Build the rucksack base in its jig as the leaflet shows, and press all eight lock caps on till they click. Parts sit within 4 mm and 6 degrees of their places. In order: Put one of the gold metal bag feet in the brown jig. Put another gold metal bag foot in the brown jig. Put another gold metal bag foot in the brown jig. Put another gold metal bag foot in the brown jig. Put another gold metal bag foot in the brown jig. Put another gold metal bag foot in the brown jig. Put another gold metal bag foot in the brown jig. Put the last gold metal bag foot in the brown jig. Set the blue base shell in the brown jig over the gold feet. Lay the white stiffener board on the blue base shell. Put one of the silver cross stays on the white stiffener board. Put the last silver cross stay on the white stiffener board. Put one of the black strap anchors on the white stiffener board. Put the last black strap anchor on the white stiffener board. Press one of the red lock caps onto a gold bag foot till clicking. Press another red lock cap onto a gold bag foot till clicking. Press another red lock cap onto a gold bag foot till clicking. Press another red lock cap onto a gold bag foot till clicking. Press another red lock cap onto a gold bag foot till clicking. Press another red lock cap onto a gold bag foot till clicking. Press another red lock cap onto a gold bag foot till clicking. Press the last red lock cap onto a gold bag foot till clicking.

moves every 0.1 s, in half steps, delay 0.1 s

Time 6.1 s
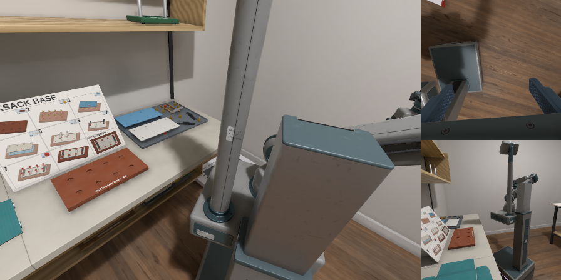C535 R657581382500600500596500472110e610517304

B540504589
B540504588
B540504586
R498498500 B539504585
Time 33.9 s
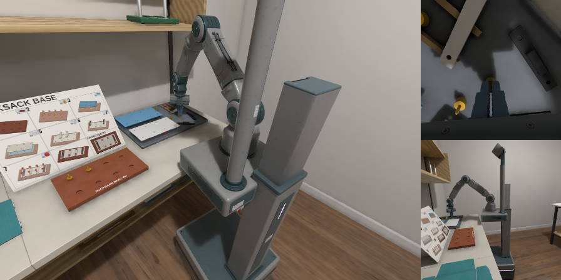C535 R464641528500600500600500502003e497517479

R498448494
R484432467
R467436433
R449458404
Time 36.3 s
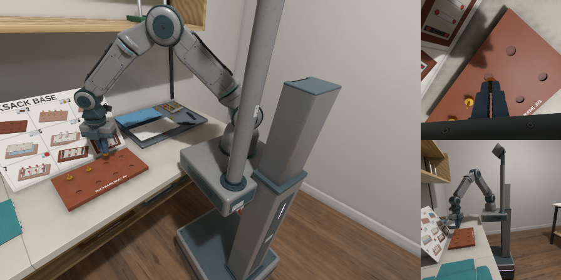C535 R402628409500600500600500501003e469512412

hold
hold
hold
hold
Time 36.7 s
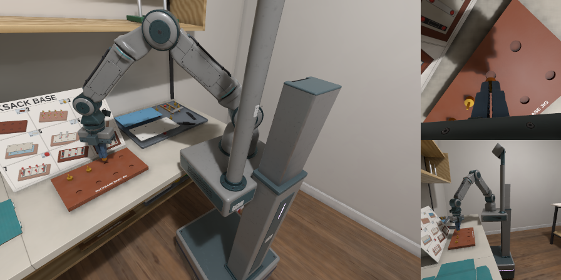C535 R402632407500600500600500501003e467514411

hold
R502512502500498500500
R500524502
R500528502
R500522502
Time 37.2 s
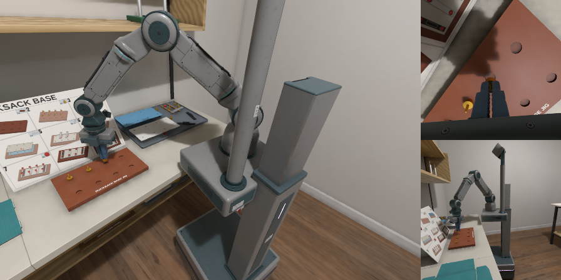C535 R402634408500600500600500502003e466515412

R500518502
R500516500
R500512500
hold
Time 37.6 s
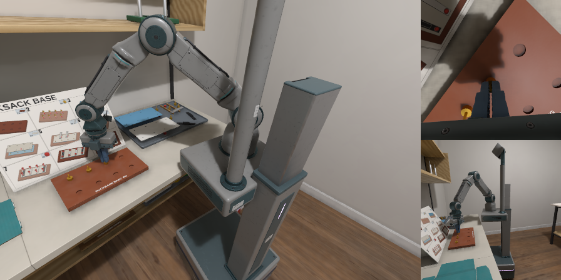C535 R402638408500600500600500502003e464517412

hold
R500502500500500500515
hold
hold
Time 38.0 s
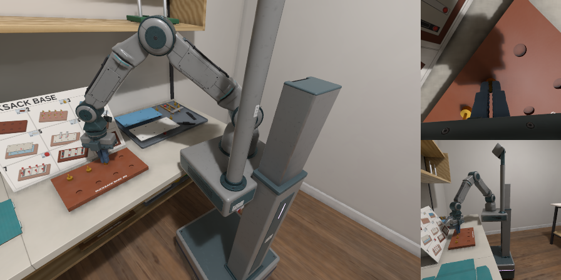C535 R402639408500600500600500502017e464518411

hold
R502486502
R502462504
R512452529
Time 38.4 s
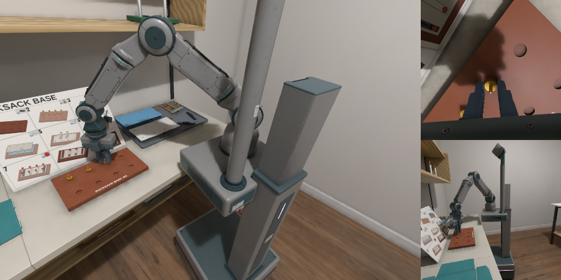C535 R402638408500600500600500502018e464517411

R531462571
R546480606
R551492620
R553498620
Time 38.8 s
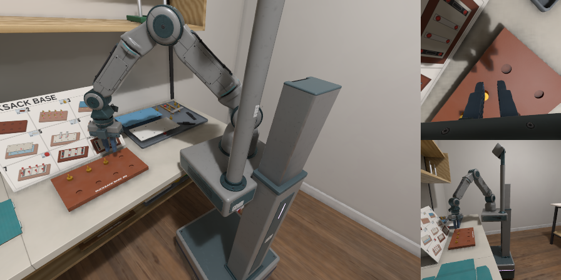C535 R407631420500600500600500502018e470510418

R551500620
R553498620500500500503
R553498622
R553498622
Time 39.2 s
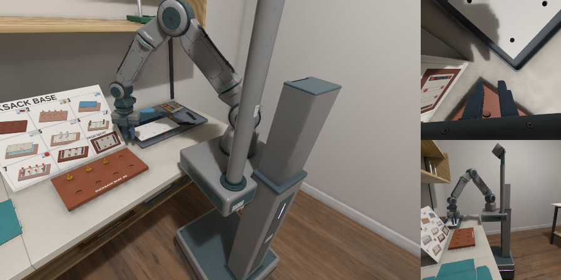C535 R418630445500600500600500502021e475506432

R551500620e527496570
R551498620e529500568
R551498620e529504566
R551498622
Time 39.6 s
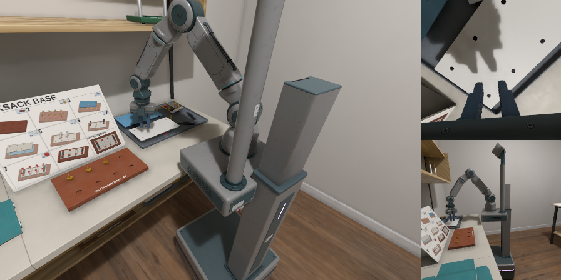C535 R429630470500600500600500502021e482505446

R553500622
R553500620
R553500620
R549500616
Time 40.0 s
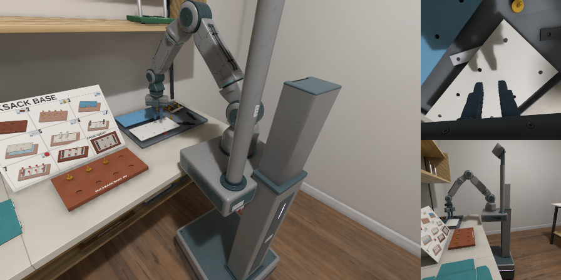C535 R440630495500600499600500502021e488507459

R548504610
R536512585
R522524552
R510526523
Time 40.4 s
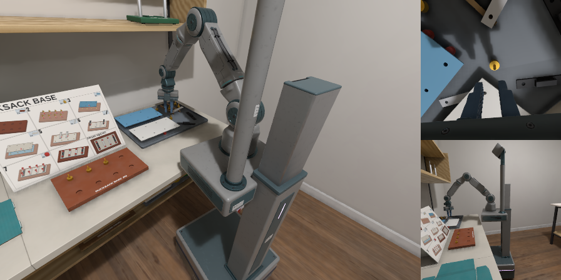C535 R450631517500600499600500502021e493511470

R503514508
hold
hold
hold
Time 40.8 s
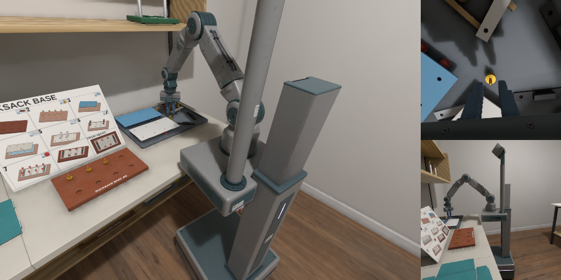C535 R451634520500600500600500502021e493514473

R500514498
R500528498
R500536498
R500532500
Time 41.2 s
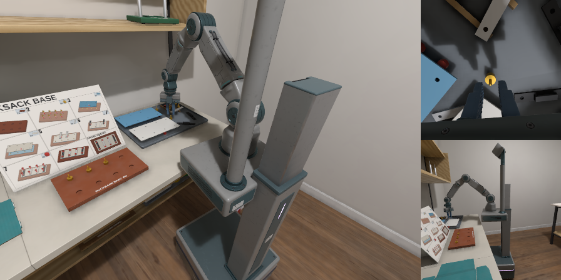C535 R451637520500600500600500502021e492515474

R500518498502502500500
hold
R500500500500500500500
hold
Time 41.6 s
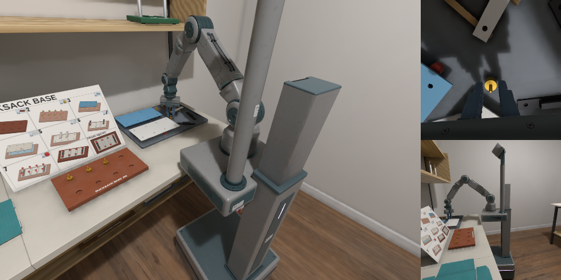C535 R451641519500600500600500501021e490517474

R500500500500500500479
hold
hold
hold
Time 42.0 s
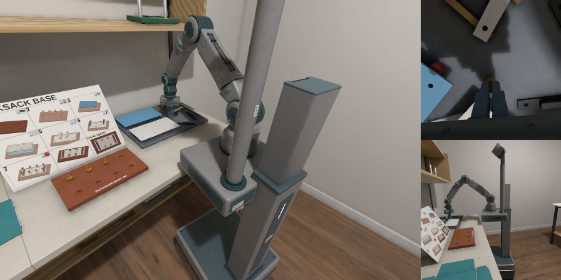C535 R451641519500600500600500502003e490517475

hold
hold
R500474500
R498448496
R488432467
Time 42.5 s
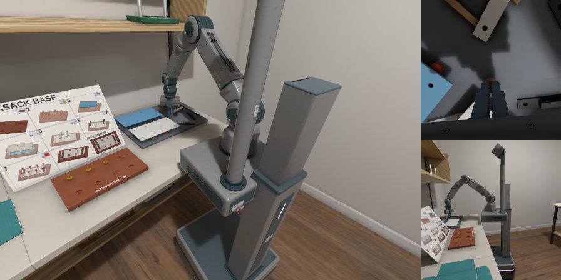C535 R451640519500600500600500502003e490516474

R475438430
R460460397
R455482380
R454496372
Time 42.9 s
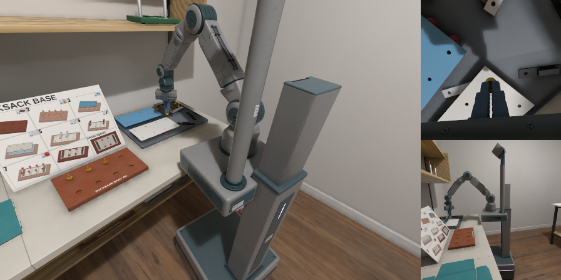C535 R446628507500600501600500501003e491507463

R454498372
R452498372498500500500
R452498372
R452496372
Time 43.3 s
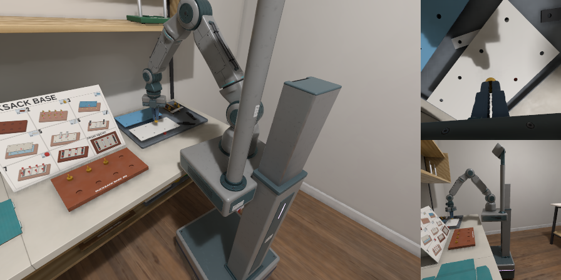C535 R436627481500600500600500501003e486503449

R454496370
R454496372
R454498372
R453498374e478506444
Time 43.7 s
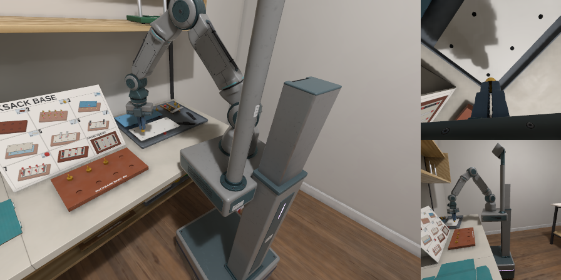C535 R426626454500600500600500501003e482502436

R453498374
R457504386
R463510403
R477524436
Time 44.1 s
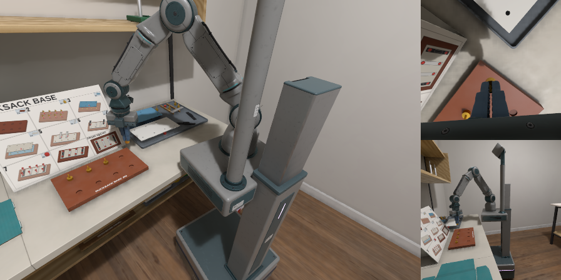C535 R416626429500600500600500501003e477504424

R488532467
R497526490
R498510498
hold
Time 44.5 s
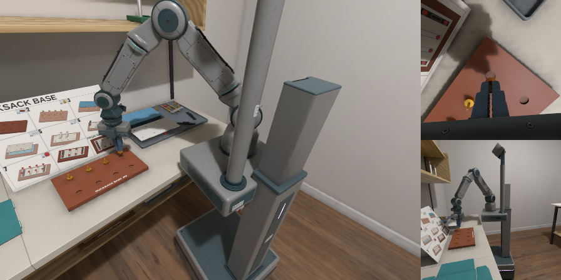C535 R413632420500600500600500501003e472508419

hold
R500512502
R502522502500498500500
R502526502
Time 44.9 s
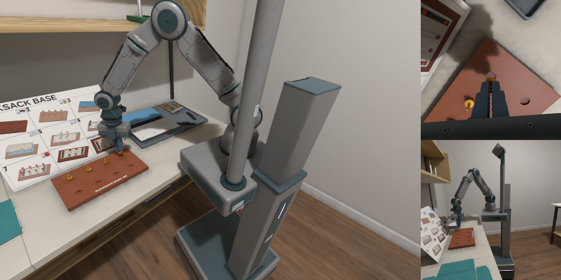C535 R413632420500600500600500501003e472508419

R500522500
R500520500
R500516500
R500508500
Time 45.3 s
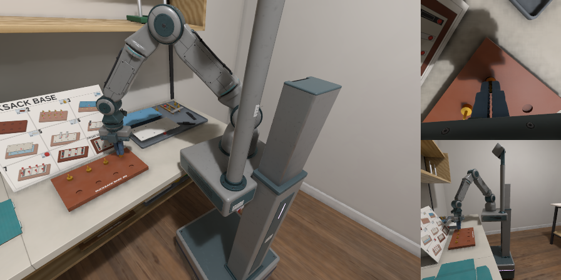C535 R413638420500600500600500502003e469511419

hold
hold
R500502500500500498515
hold
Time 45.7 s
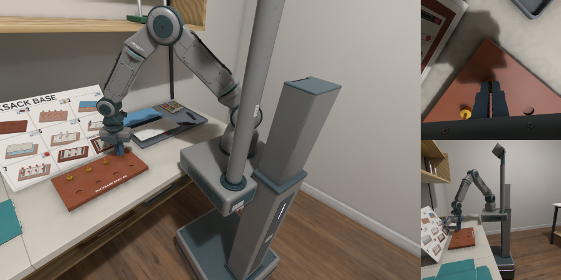C535 R413639420500600500600500502003e468512419

hold
hold
R502486502
R502462506
R503452534500502502500
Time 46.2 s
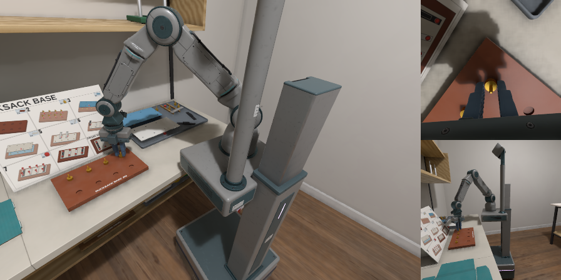C535 R413638420501600500600499502018e468512419

R506464581500506502500
R509482619500508500500
R508494633500508498500
R510498633500508500500
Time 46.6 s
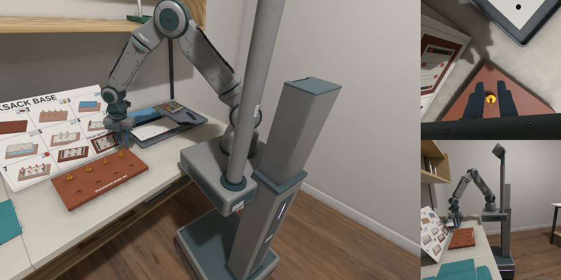C535 R414631434500600500600500499018e473507426

R510500635500508500500
R510500637500508500503
R510500635500508500500
R510498635500508500500
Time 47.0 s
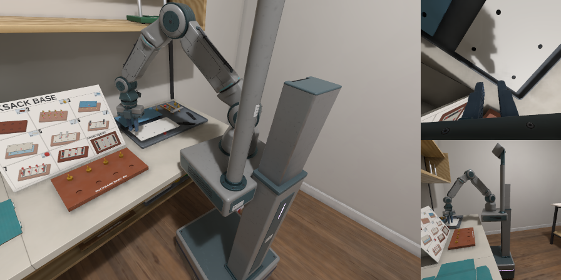C535 R416630462500600500600500493021e474510440

R512498635500508500500
R510500635500508500500
R510500635500508500500
R510500635502510500500
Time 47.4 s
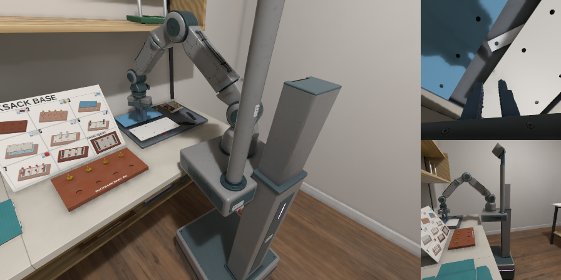C535 R419630490501600499599499488021e475515455

R510500635502510502500
R510500633500508502500
R510500635500508500500
R510502631502508500500
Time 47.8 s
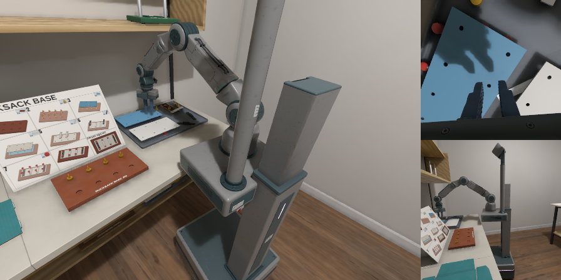C535 R421630518500600499598500481021e477525468

R509504623502508500500
R509512597
R505526561500504500500
R500526526
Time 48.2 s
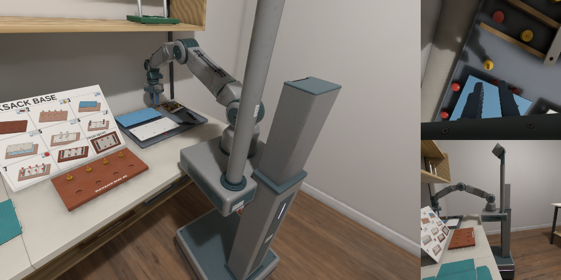C535 R424631542501600499597499476021e477541481

R499514510
hold
hold
hold
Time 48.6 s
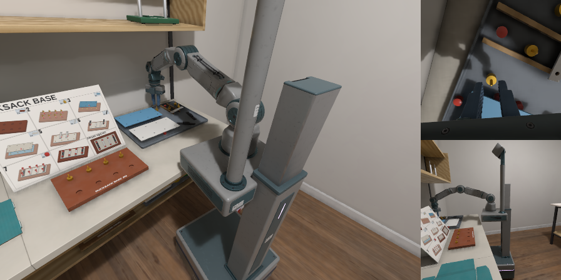C535 R424635546501600499597499475021e477546484

R498512496502500502500
R500524494
R500532494
R500528498500498500500
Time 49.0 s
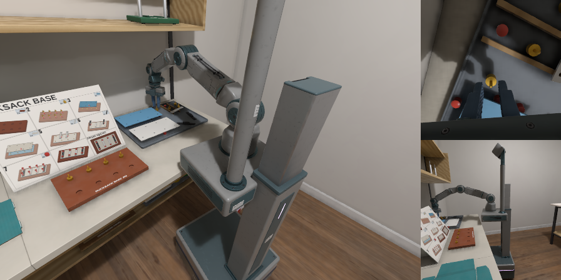C535 R424638545500600500597500475021e477546483

R500518498
hold
hold
hold
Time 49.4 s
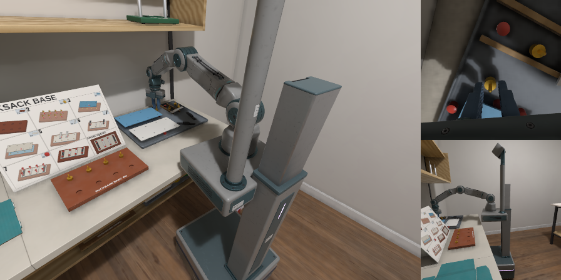C535 R424641545500600500597500476021e476547484

R500500502500500500479
hold
hold
hold
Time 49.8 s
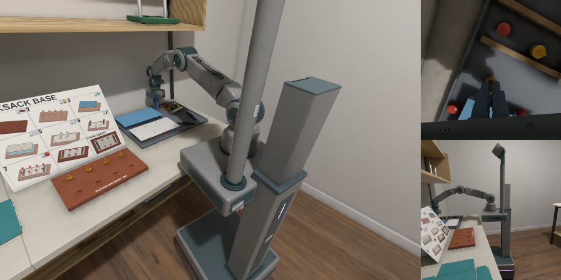C535 R424641545500600500597500476004e476548484

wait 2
R500474500
R500446494
R501430460
R502440422e513406455
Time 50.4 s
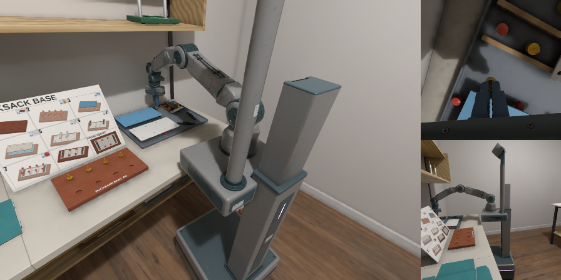C535 R424634544500600500597500476004e477544483

R501462388
R500484370
R499498361
R499500359
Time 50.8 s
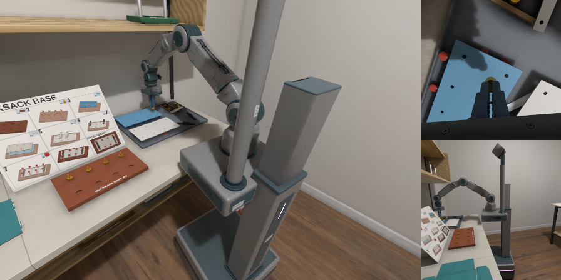C535 R423628521499600501597501476004e479525471

R497500361
R494498363
R490498363
R488500363
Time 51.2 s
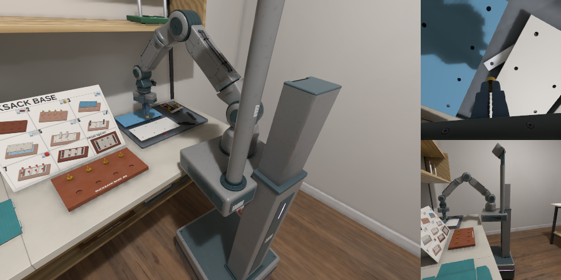C535 R422628492499600501597501476004e478513456

R486500363
R484498362
R480498364
R478498364
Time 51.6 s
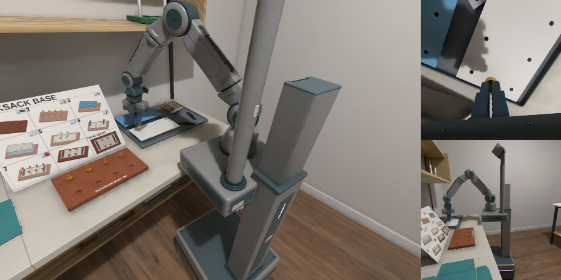C535 R419627464499600500597501476004e477507441

R476498366
R476498366
R474498366
R470498365
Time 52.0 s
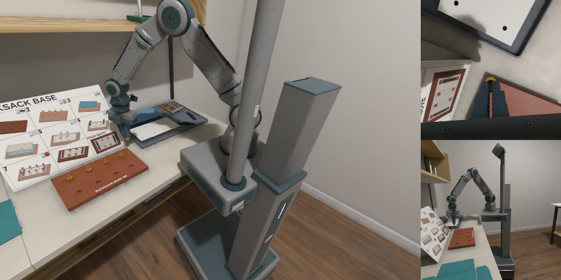C535 R413627436499600501597501476004e475506426

R468498365
R468496365498500500500
R466496367
R466496367
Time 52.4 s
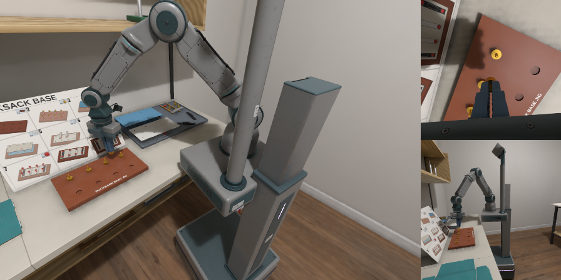C535 R406626408500600500597500476004e472508412

R464496367e483530438
R464498369e481536440
R467502383e480540442
R472510400e482542448
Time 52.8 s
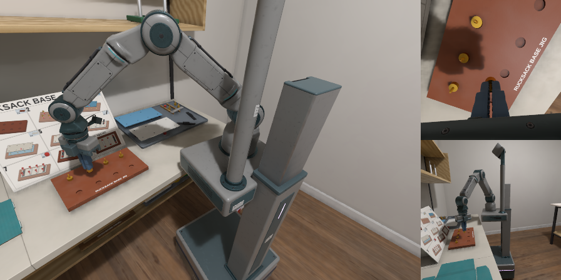C535 R399626381500600500597500476004e468514399

R481522434
R491532465
R497526490
hold
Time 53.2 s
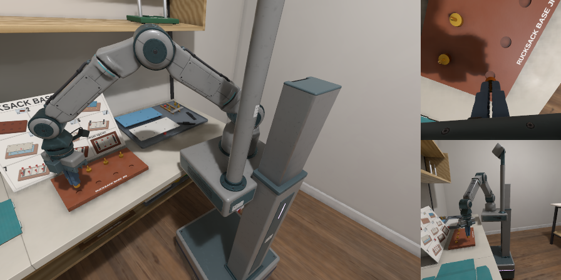C535 R395631369500600500597500476004e465522391

hold
hold
hold
R498510500500502498500
R498522500
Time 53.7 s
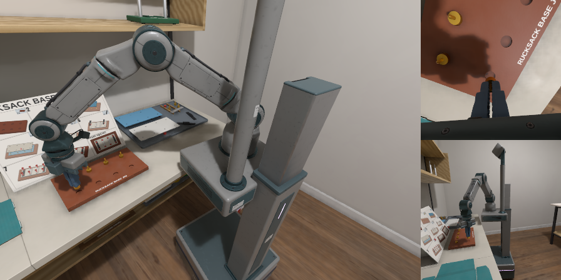C535 R395632369499600500597500476004e464523390

R498526502
R500522502
R500518500
R500516500
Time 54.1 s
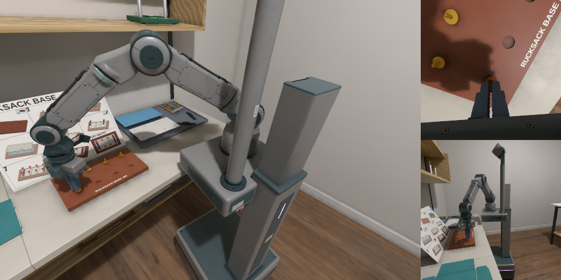C535 R395636369500600500597500475004e463526390

R500510500
hold
hold
R502500500502500500514
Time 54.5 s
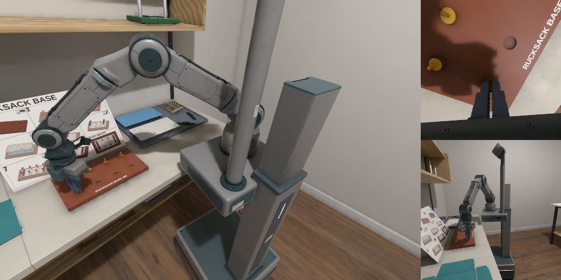C535 R395638369500600500597500475004e462527390

hold
hold
hold
R500496502
R500476502
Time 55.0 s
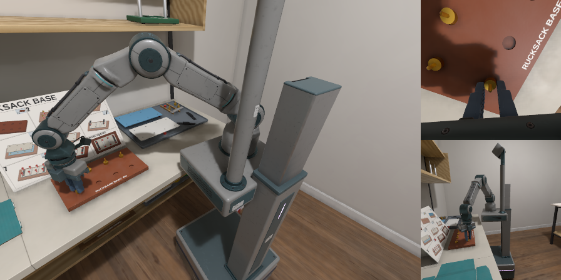C535 R395638369500600501597500475018e462527389

R503456512
R514456553500504500500
R525472596500508500500
R531488621500510500500
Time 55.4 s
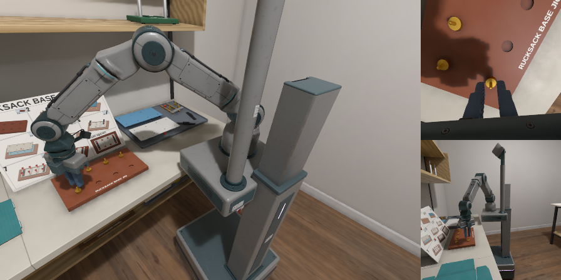C535 R396632373500600501597500474018e465522392

R533494625500510500500
R532498627500510500500
R532500629500510500503
R532500629500510500500
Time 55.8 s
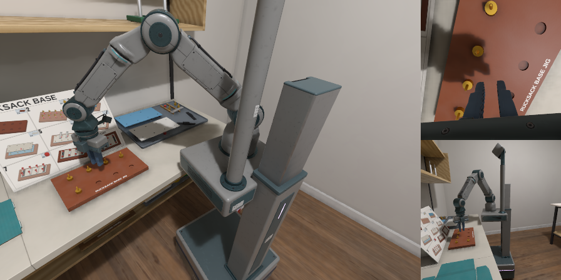C535 R403630398500600500595500468018e468513404

R532500629500510498500
R532498629500510500500
R532500629500510500500
R532498627500510500500
